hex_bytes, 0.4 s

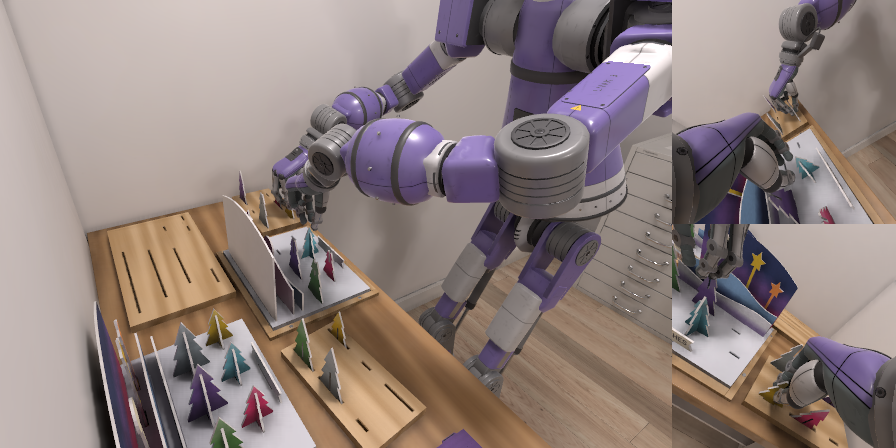R -105 478 897, -8 100 -4, -84 -9 -53, 0, tips 15 38 125, 24 53 126, 6 54 126, -10 41 66. L -39 415 700, -1 100 6, 55 5 -83, 14, tips 15 -33 124, 23 -61 125, 7 -63 126, -10 -40 66. Base. Camera 1337, 1 52 86, 100 -3 0

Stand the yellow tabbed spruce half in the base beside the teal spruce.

8CC8726C8800800800FFF8148937C57F47B67EA7F87AA7E48008017C26DF99C6D182B7A249EDC280080080080080080080180D7F9800800800800800800
